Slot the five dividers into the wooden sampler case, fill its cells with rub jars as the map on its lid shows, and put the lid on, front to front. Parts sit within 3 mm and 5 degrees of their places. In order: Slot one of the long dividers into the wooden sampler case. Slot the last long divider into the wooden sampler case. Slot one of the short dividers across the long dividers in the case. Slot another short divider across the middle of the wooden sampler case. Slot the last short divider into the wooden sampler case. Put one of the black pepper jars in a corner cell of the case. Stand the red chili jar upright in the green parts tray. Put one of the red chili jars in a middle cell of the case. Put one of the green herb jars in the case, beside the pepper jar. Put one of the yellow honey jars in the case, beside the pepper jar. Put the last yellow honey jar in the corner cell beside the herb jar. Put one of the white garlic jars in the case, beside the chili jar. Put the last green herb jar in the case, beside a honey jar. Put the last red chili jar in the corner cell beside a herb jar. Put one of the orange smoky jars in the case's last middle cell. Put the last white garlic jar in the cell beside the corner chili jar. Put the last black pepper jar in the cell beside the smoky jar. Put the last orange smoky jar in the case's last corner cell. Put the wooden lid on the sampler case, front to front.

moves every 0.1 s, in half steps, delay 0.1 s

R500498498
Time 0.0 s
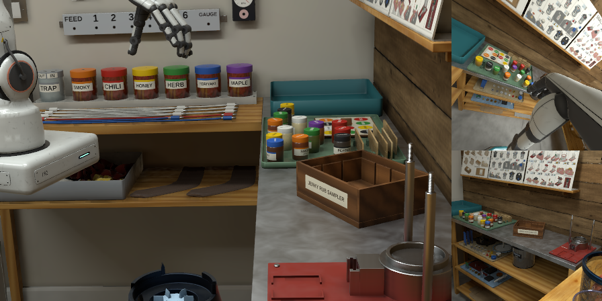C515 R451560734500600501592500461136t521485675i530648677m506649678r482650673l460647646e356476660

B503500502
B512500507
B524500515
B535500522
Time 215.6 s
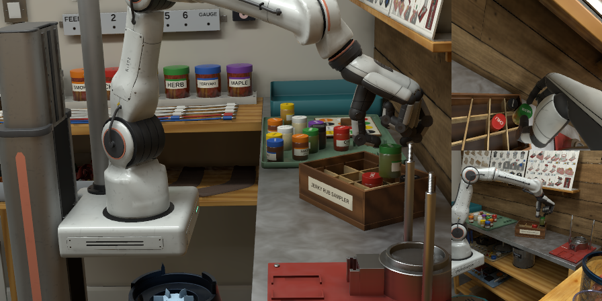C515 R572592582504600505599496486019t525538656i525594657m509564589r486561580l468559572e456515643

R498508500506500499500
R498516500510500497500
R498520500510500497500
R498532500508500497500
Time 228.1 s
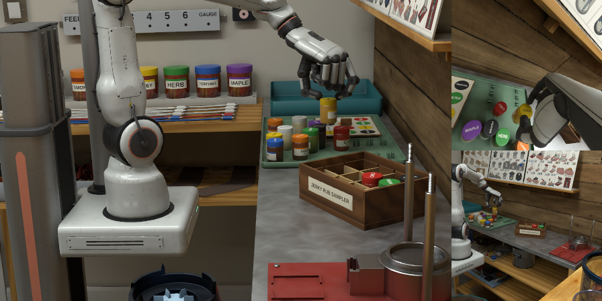C515 R559591691506600500587495452019t525539655i524594657m509564591r486560581l469559574e434512655

R519498396498500498500
R519498398
R519498396
R521498394
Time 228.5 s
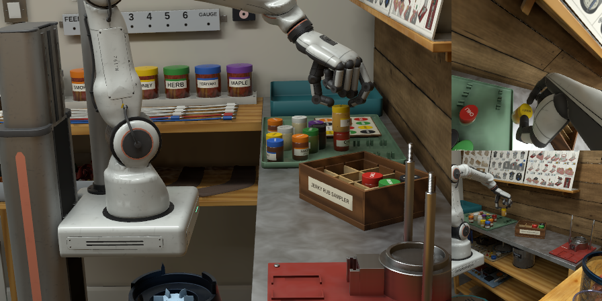C515 R564591666506600501588495452019t524539656i524594657m509564589r485561580l469560573e428513655

R521496396498500498500
R521496396
R519498396
R519498398498500498500
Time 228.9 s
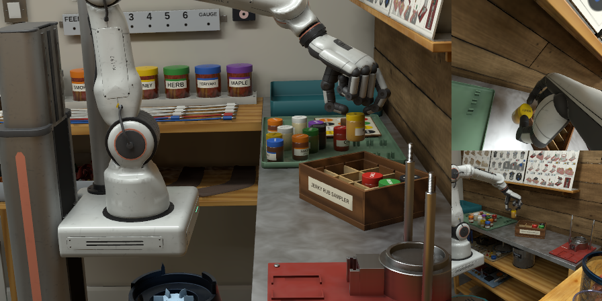C515 R568591646507600501588495452019t524539656i524594657m509564589r485561580l469560573e429513657

R521498396
R521498396
R521498398500502498500
R520498402
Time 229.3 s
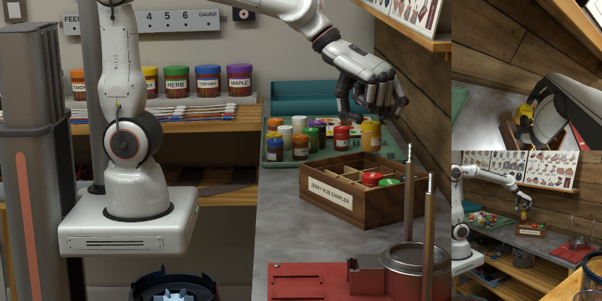C515 R573591621507600502588495453019t524539656i524594657m509564589r485561580l469560573e438512658

R517498409498500498500
R514498423
R511498441498500498500
R510500455
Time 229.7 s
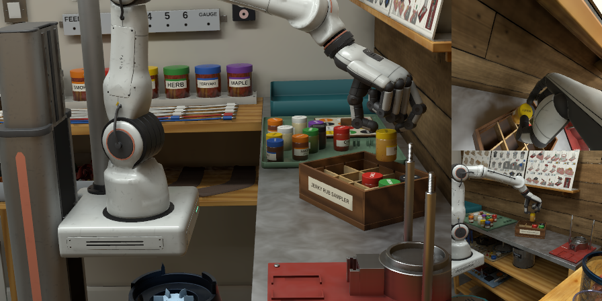C515 R576591605507600502588494453019t524539656i524594657m509564589r485561580l469560573e444513655

R505504472
R502504486
R501502496
hold
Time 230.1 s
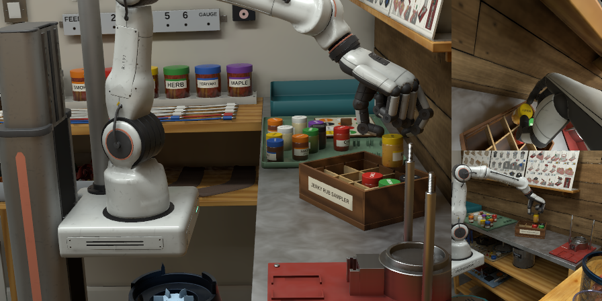C515 R578592600508600502588494453019t524539656i524594657m509564589r485561580l469560573e448513653

hold
R498498500
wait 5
R498498502
hold
R498498502
hold
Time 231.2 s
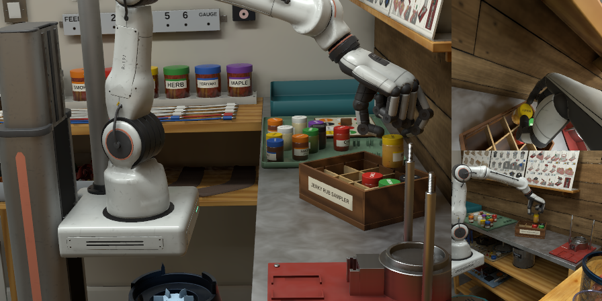C515 R578592600508600501588494453019t524539656i524594657m509564589r485561580l469560573e448513653

hold
R500506500500500498500
R500518500
R500534500500500498500
R498544502
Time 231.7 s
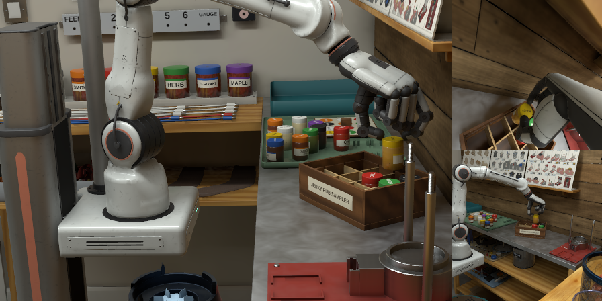C515 R578595600509600501588493453019t524539656i524594657m509564589r485561580l469560573e449513653

R498550502
R498548500
R498540500
R498532500
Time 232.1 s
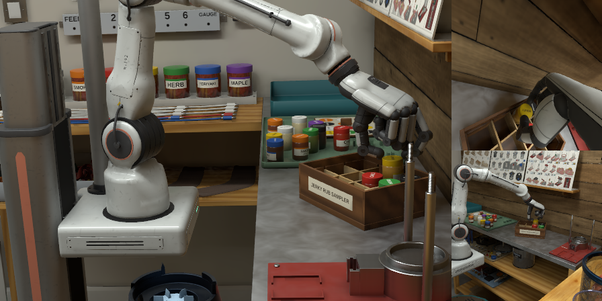C515 R578606600509600502588493453019t524539656i524594657m509564589r485561580l469560573e451513652

R498522500
R498514500
R500504500
hold
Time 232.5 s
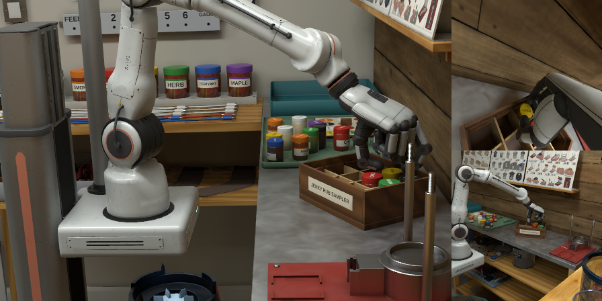C515 R578610600509600502588492453019t524539655i524594657m509564589r485561580l469560573e452513651

hold
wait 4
Rt501511496i502489496l500500499
Rt501500500i500499500l500500501
Rt500499500i500501500l500500501
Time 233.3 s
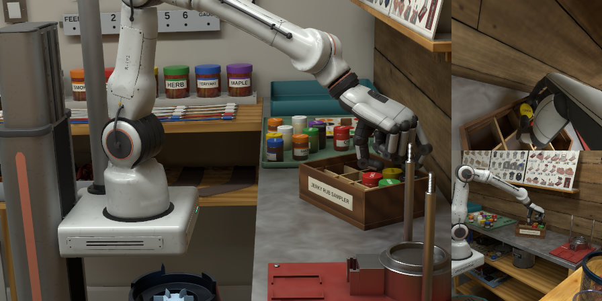C515 R578610600509600501588492453019t524539655i524594657m509564589r485561580l468560573e452514651

Rt500498500i500502500l501500500
R498500502t499498500
hold
R498494500i500502500
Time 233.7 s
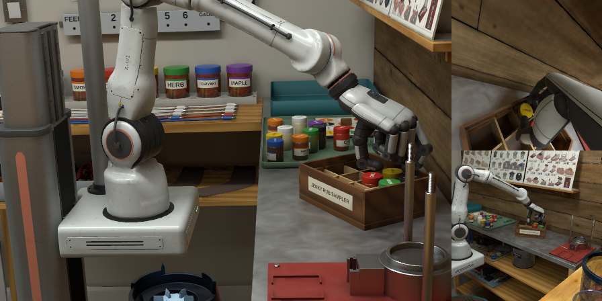C515 R578610600510600501588492453022t524537655i524595657m509564589r485561580l469560573e452513651

R500482500
R495464505m500500502r500499501l500499501
R490444515500502500500t500501500m500499508r500498506l501497504
R477444537500504500500i499499500m500499508r501500506l501496506
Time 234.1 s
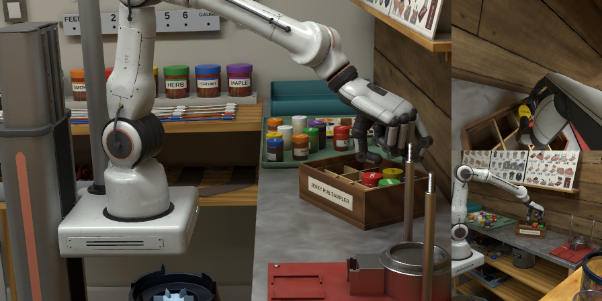C515 R577604602510600501587492452023t524536655i524597657m509563592r485560582l468558574e449513653

R461464568500508502500m500500509r501499506l501498507
R449486586500510502500m500500508r501500505
R444494592498510502500m500499507r499499503l501500502
R444498594499510504500r499500503l501500502
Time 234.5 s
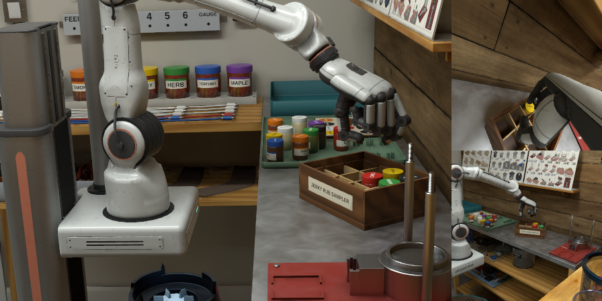C515 R567598618510600500584491446021t524537655i524596657m509562603r486559589l469556581e433512659

R446500596499510504500m500499502r499499503l501500502
R446502594499510504500l500500503
R446502594501510504500r500499502
R446502596501510504500
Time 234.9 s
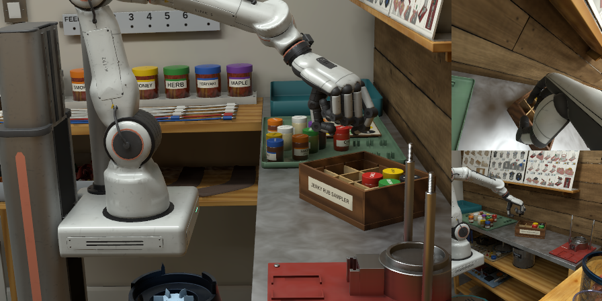C515 R555598639509600498579491439020t524537655i524596657m509561605r485558592l469556584e419515658

R446500594501510506500r500499501l501500501
R446500594501510506500r500499501
R446502594501510506500
R446504596501510506500
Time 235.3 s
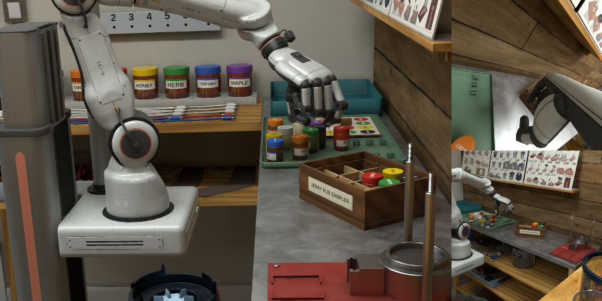C515 R543598659508600496574491433020t524537655i524596657m509561605r486557593l470556585e413516649

R448502596503510506500
R448502594503510506500
R446502594501510506500i500500499
R451506587501508506500
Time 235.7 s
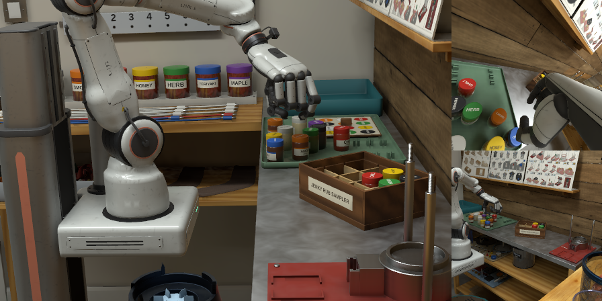C515 R533598677507600495568491428020t524537655i524596657m509561605r486557593l470556585e417516644

R456510575503508506500
R466518558503506506500
R479528536
R490530519501500504500
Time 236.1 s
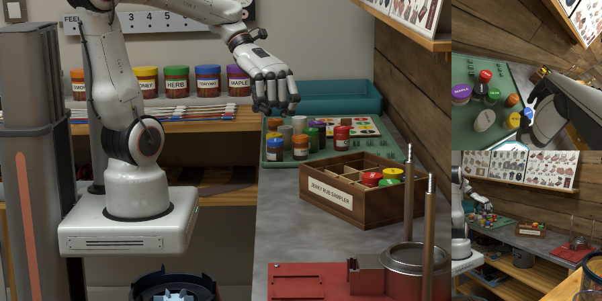C515 R524601692506600494564492424020t524537655i524596656m509561605r486557593l470556585e426514644

R495524505
R498514502
hold
R500500498
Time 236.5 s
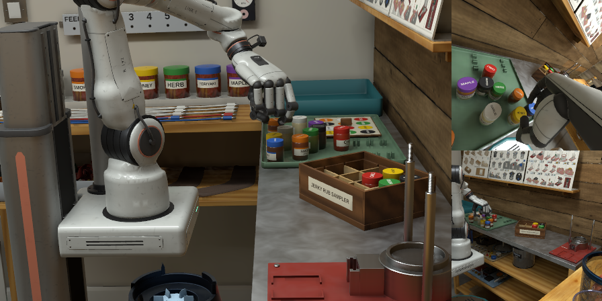C515 R523605694504600495564493424020t524537655i524596656m509561605r486557593l470556585e428514646

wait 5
R500500498
hold
hold
R502508498t500497499i500503500
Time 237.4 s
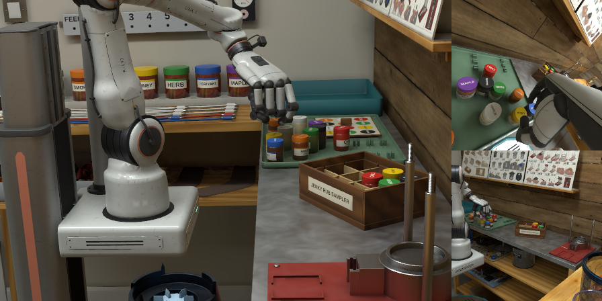C515 R523605693504600495565494424020t524537655i524596656m509561605r486557593l470556585e428514646

R504516499500502500500
R504526499
R502530498t500499500
R500524498
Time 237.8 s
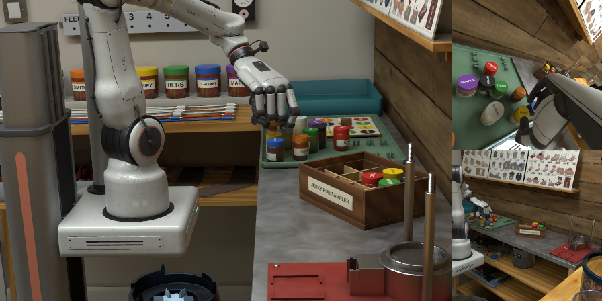C515 R524611693504600495564494423025t524534654i524599656m509561605r486557593l470556585e430513648

R500512498
R500504498
hold
hold
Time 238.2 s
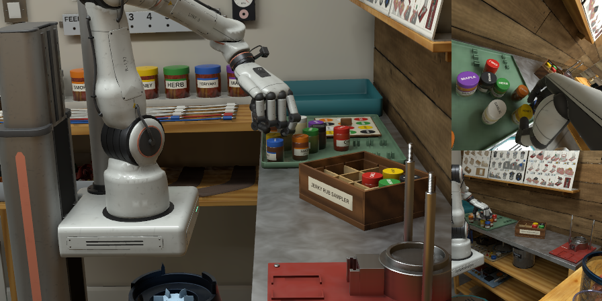C515 R524613693504600495564494423025t524534654i524599656m509561605r486557593l470556585e430513648

R498500498t500504500i500498500
R498502498t500506500i500495500
hold
R500500500t500499500i500495500
Rt500501499i500497499
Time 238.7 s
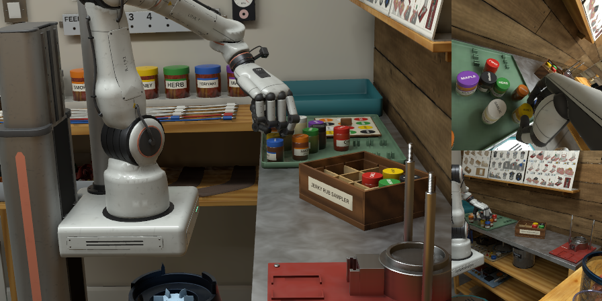C515 R524613693504600495564494423019t524538655i524595656m509561605r486557593l470556585e430513648

Rm500500498r500500498l500500498
Rt501504499i501497499m500500497r500500497l500500497
Rt501504499r500500497
R500498498t501505499i501496499m500500497r500500497l501501498
Ri500495499r500501498l501501498
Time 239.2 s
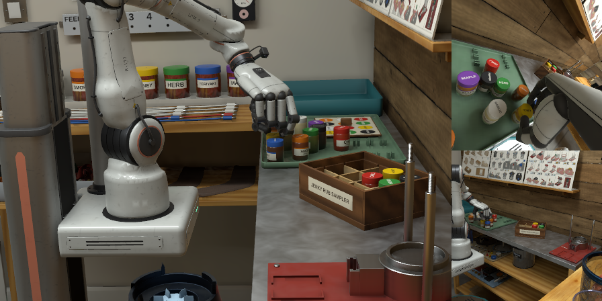C515 R524613693504600495564494423019t524538654i525594656m509561602r486557591l469556582e430513648

R500496498t500506498i500494498m500501497r500501498
R500494498t501507498r500501498l500500498
R500486498t500508497i501493497m500500498
R500472498
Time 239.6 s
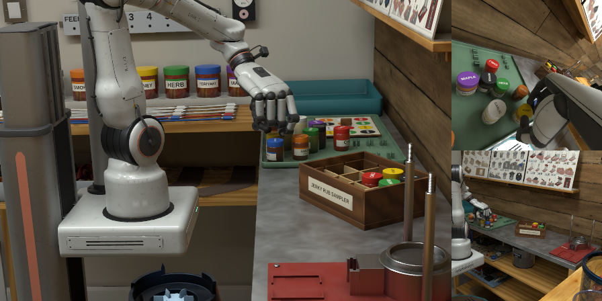C515 R524612693504600495564494423019t524538655i524594657m509562599r486558588l470557580e430513648

R500450500t500509497i501491497m500500498r500500499l501500499
R500434498
R504422486t501510497i502490496r500500498l501501499
R508424469
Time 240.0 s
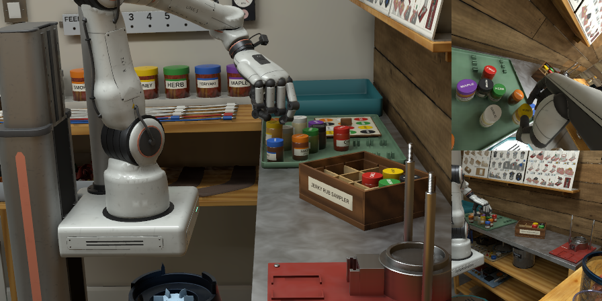C515 R524600693504600495564494423019t524538655i524594657m509562597r486558587l470557579e426514644

R518446440502500500500t501512496i502489495m500500499r500501498l500500499
R525474414
R529492399t501513496i502487495m500500498l500500499
R529498395498498498500
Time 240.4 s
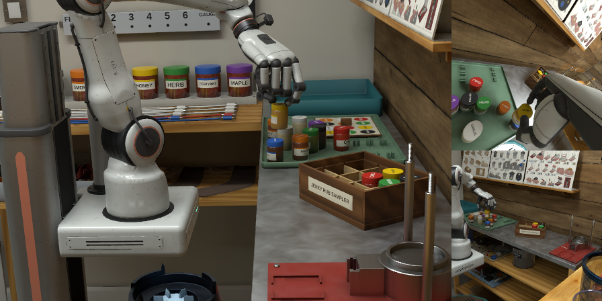C515 R529591679503600497564495423019t524538655i524594657m509562596r486559585l469557577e417516643

R531500397t501514495i502486494r500501499l501501499
R529500397497500496500
R529498397t501516494i503485493m500501499r500501498l501500499
R531500395499500496500
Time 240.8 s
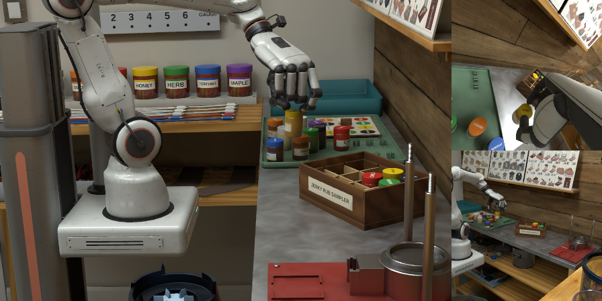C515 R536591656504600497565495424019t524538655i524594657m509562595r486560584l470558576e409518649

R531500397499500496500
R529500397t501517493i502483492m500500498r499500499l500501499
R529500397497500494500
R531500399t501518493i503482492m500500498r499501498l500501498
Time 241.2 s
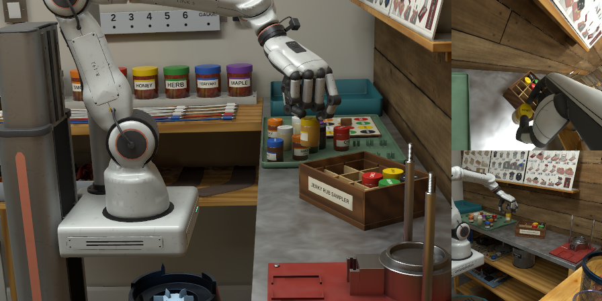C515 R543591634505600498566495425019t524538655i524594657m509563593r486560583l469558575e411517659

R531500397t501519492
R531500397
R531500397497500496500t501520492i503481491m500500499
R531500397
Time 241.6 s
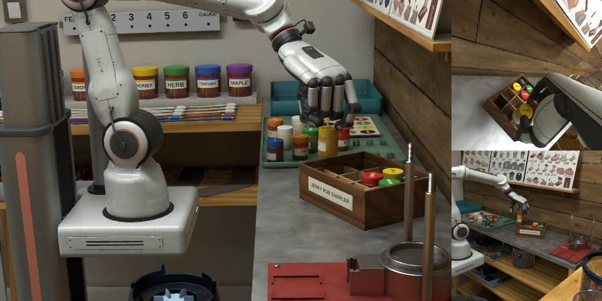C515 R550591612506600498566494425019t524539655i524594657m509563592r485560581l469559574e423514663

R529500399497500496500t501521491i504480490m500501498r500501499l500500499
R528500403
R525498412499500496500t501522491i504479490r500501498
R522500424
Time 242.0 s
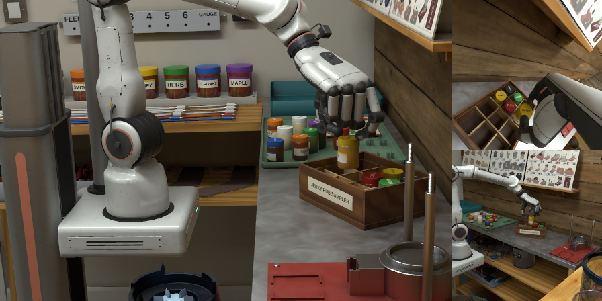C515 R556591593507600498566494426019t524539655i524594657m509564590r486561581l469559573e433513660

R518500438
R516502454
R510504471
R504508486
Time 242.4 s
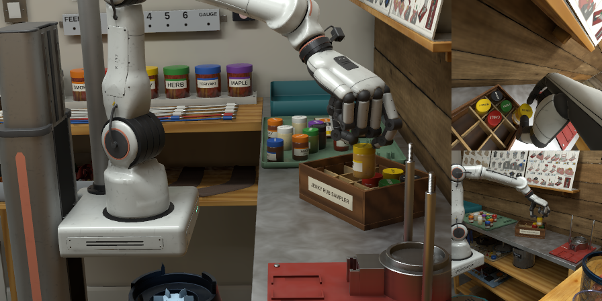C515 R560591578508600498567493426019t524539655i524594657m509564590r486561580l468559573e443512655

hold
hold
R500498500498500498500
hold
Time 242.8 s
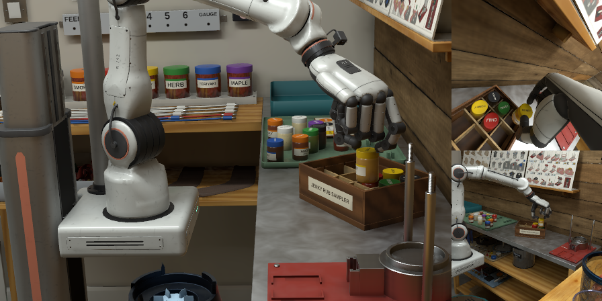C515 R561592577509600497566492426019t524539655i524594657m509564590r486561580l468559573e443512655

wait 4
R498498502
hold
hold
hold
R498506502500500498500
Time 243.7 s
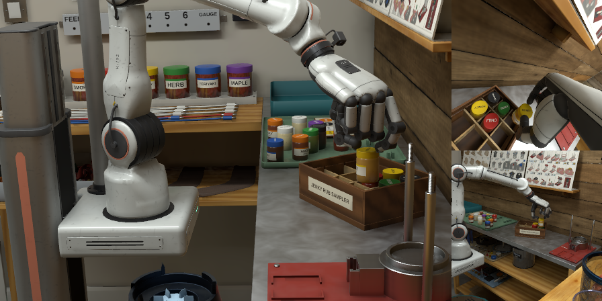C515 R561592577510599497566491426019t524539655i524594657m509564590r486561580l468559573e443512655

R496518503501500496500
R496534501501500496500
R498544502
R498550502500500498500
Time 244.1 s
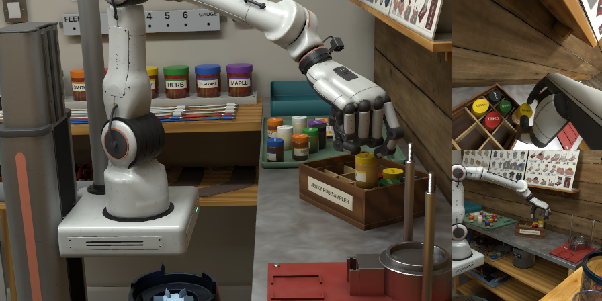C515 R560598577512599498566490426019t524539655i524594657m509564590r486561580l468559573e443512655

R498548502
R498542500
R500532500
R498522500
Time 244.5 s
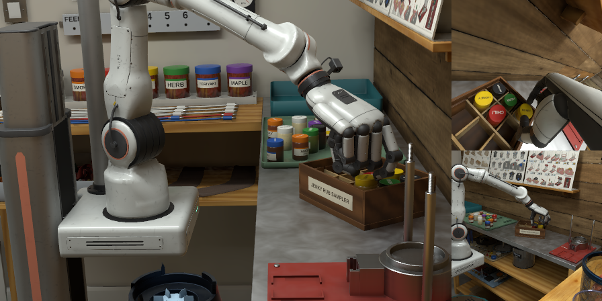C515 R560608577512599498566490426019t524539655i524594657m509564590r486561580l468559573e445513653

R498514502
hold
hold
hold
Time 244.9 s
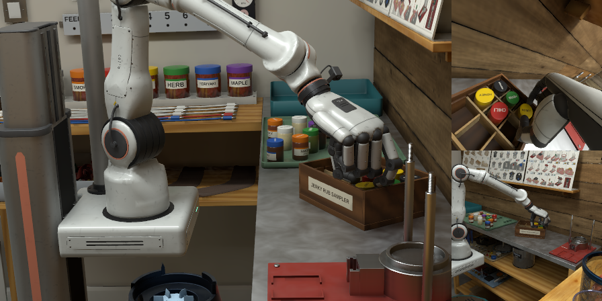C515 R560610577513599497566489426019t524538656i524594657m509564590r486561580l468559573e445513653

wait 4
Rt501512496i502489496
Rt500499500i500499500
Ri500501500
Rt500498500i500502500
Rt499498500
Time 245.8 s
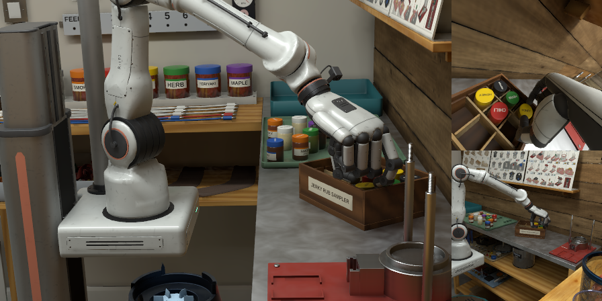C515 R560610577513599497566489426020t525538656i524594657m509564590r486561580l468559573e445513653

hold
R498498500t499498500i499503501
R498486500
R497468506t499498500i499503501
R496448516t499500500i500501500m500499504r500499502l500499502
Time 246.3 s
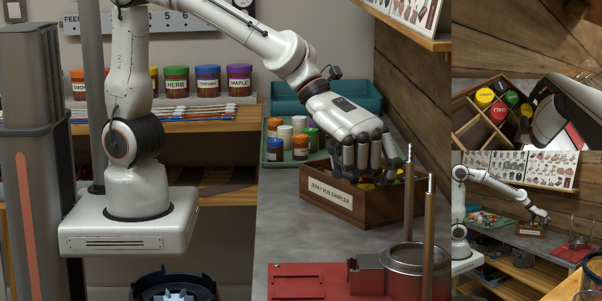C515 R560609577512599497566490425023t524536655i524596657m509564590r486561580l468559573e445513653

R493446539t500501499i500499499m500498509r500500505l501498505
R487464571500502502500m500497511r500498505l501499504
R480484594499504504500m500499510r501495506l501498507
R479494602t500501500m500500506r500496506l501499506
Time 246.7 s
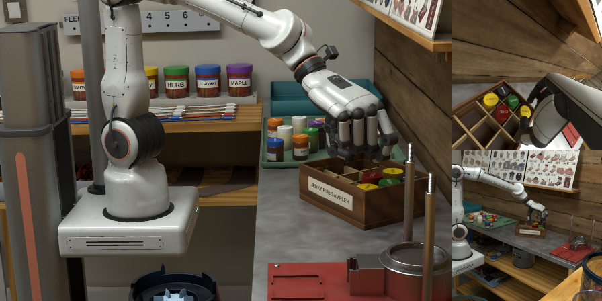C515 R558599589512599497565490425021t524536655i524596656m509561600r486560585l469557577e434512660

R479498602502504502500m500501504r500498505l501499506
R479502602501504504500r500500503
R479502604501504504500r500500503l501500502
R481502606r500500503
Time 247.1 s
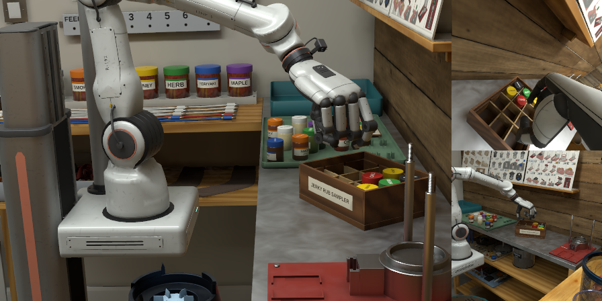C515 R553598611511599495563489423021t524537655i524596656m509562605r486556591l470556583e423514661

R481502602503502504500
R481502604503502504500r500501502
R481502602503502504500r500501501
R481502602503504504500
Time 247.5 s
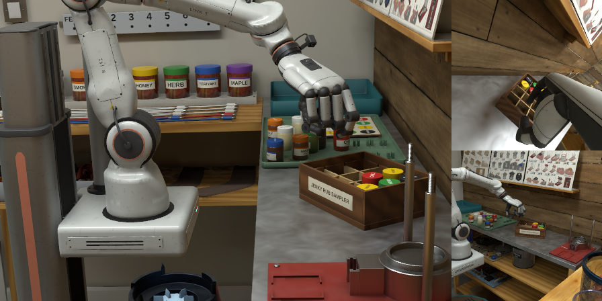C515 R549598634510599495561490421021t524537655i524596656m509562605r486557594l470556584e417515656

R481502602
R481502604503502504500
R479500602503502506500
R481502602503504506500
